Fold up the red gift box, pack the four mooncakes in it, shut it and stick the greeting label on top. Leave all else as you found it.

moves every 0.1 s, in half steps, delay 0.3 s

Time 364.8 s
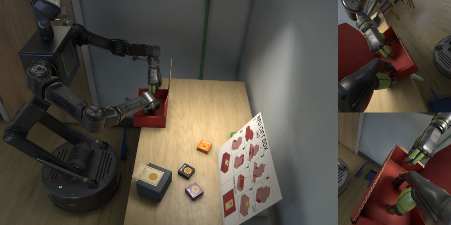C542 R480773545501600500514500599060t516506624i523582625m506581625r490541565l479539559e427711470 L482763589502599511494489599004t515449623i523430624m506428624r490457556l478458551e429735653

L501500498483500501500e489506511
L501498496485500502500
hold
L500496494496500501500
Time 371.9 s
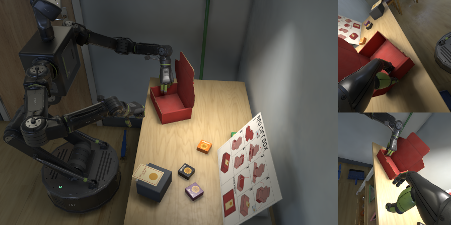C542 R465740501509599511561486578058t515511625i523584625m506584625r490541566l479539560e384694436 L498766597499598517492483598005t516451624i523429624m506433624r490457556l478459550e436728647

L498498506500518500500
L498498506502516501500
L497500503502514501500t496480491
hold
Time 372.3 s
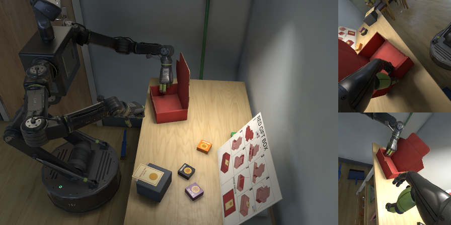C542 R465740501509599511561486578058t515511625i523584625m506584625r490541566l479539560e384694436 L498766598501599517504483598005t516451624i523429624m506433623r490457556l478459550e436727646

L498500501500504500500
hold
hold
R488500497493500496500t500494500i500506501m500506500 L498498501t498485494i499507499m500507498
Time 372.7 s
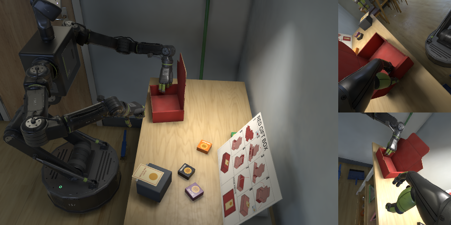C542 R465740501509599511561486578058t515511625i523584625m506584625r490541566l479539560e384694436 L498766599502598517513482598005t516451624i523429624m506433623r490457556l478459550e437725645

R480500490488500492500t500482500i500518501m500518500 L498496501t499495498i500502500m500502499
R472498488485502487500t500479499i500518500m500522500 L498494501t500501500i500499500m500499500
R469500485481502486500t500484498 L498488501t499503500i500497500m500497500
R469500483479502486500i500506498 L499468502t499505499i500495500m500495500
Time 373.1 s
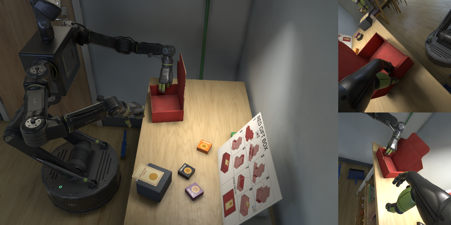C542 R463741500511599508561487579065t515507625i523588626m506587626r490541566l479539560e382694436 L498766599502598517514483597005t516451624i523429624m506433624r490457556l478459550e437725645

R469500483479500486500 L499446502t499526499i500481501m500481501r500502504l501502502
R469500485481500486500 L498422501t499540500i501472501m500473502r500501503l500502505
R473502486483502487500 L496406505500498500500t499547500i500474499m500469501r500502507l500501504
R480500490488502490500 L480414519497490495500t500537499i500486498r500500504l500501506
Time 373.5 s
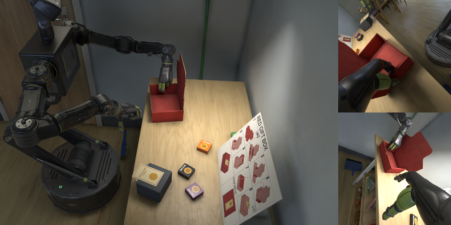C542 R458741496520598495561491579096t515488623i523603625m506606626r490541566l479539560e376693434 L498763599502598517514482597011t516454624i523426624m506430624r490457556l478459550e438724645

R487500496493500496500 L461438537497480489500r500500504
L441470554494470484500t500510498r500500502l501500504e444524596
R498498501498500499500 L427492567491464479500t500503499m500499500r500500502
L417504574490460476500
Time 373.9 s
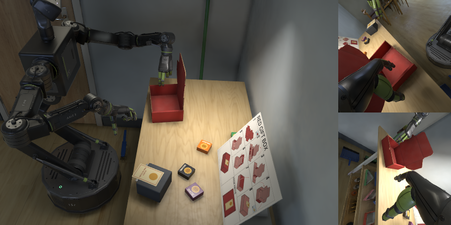C542 R453742492529594483561496579096t515488623i523604625m506607625r490541566l479539560e368692434 L495744601505598517508483598096t515507624i524395624m507395625r490459563l478461557e437719653

L410506577490458476500r500501501
R498498501 L413504573490458476500r500501501
L421504567491462479500
L432504558493468481500
